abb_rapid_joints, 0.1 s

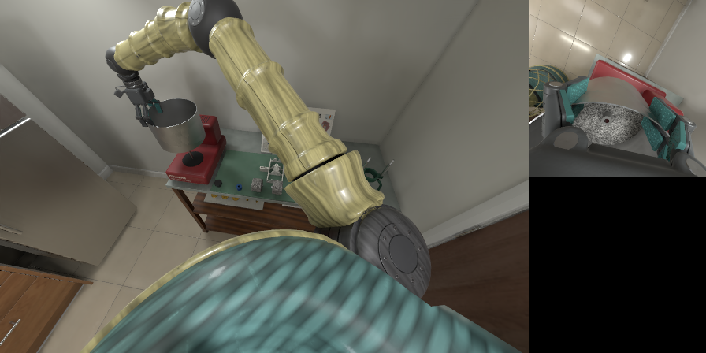R joints 115 9 36 56 141 68 -26, 986 -104 362, 2 1 -100, 78 -63 1, 96. Torso joints 798. Base. Head -39 52. Camera 112 -48 839, 47 -39 -79, -64 -77 0
MoveAbsJ [114.8,8.8,36.1,56.3,141.0,68.2,-25.8], vmax, fine, tool0;
g_MoveTo 96.3;
Set_torso [798.1];
Set_base [0.0,0.0,0.0];
Set_head [-39.5,52.1];

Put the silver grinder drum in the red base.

MoveAbsJ [114.4,7.4,35.3,54.4,140.8,71.0,-25.8], vmax, fine, tool0;
g_MoveTo 111.6;
